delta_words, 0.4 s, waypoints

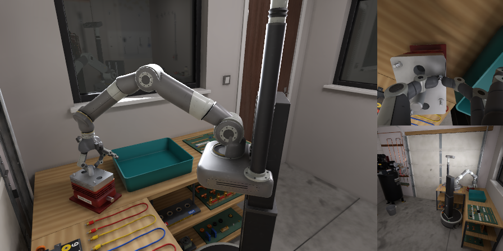R -494 602 977, 0 100 0, 55 0 84, 6, tips 0 -16 159, 30 124 158, 0 13 161, -30 123 158. Base. Camera 753, 0 35 94, 100 0 0

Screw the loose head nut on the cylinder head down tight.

R away 1 cw 7 close 6t500506496i500492506m500491494r500494505 B500500500
